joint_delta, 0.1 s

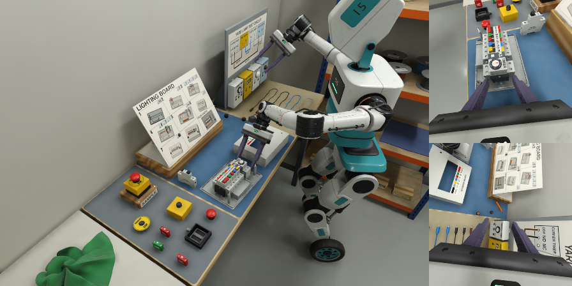R joints 108 49 -67 123 -98 96 5, 477 -167 318, 66 12 -74, 71 -43 56, 66. L joints 101 30 -115 101 -114 93 132, 530 263 44, 32 52 -79, 86 -52 0, 68. Torso joints 337. Base. Camera 545 1174 926, 10 -76 -65, -99 -12 -2

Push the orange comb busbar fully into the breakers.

L531500524513531532489500 B500500500
